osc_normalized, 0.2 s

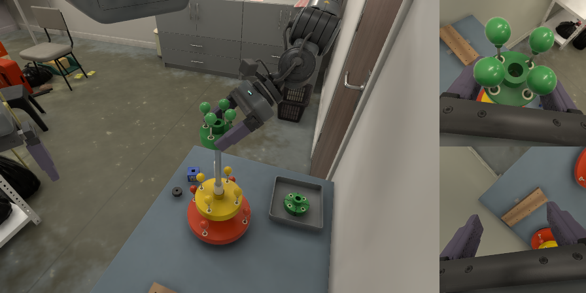R 376 -380 1149, 0 0 -100, 0 100 0, 94. L 406 -28 1099, -28 -77 -57, -94 34 0, 77. Base. Camera 744 -276 1429, -59 45 -67, 61 79 -1

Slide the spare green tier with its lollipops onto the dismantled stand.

[0.000, 0.000, 0.000, 0.000, 0.000, 0.000, -1.00, -0.002, 0.002, -0.073, 0.000, 0.000, 0.000, -0.49, 0.000, 0.000, 0.000]
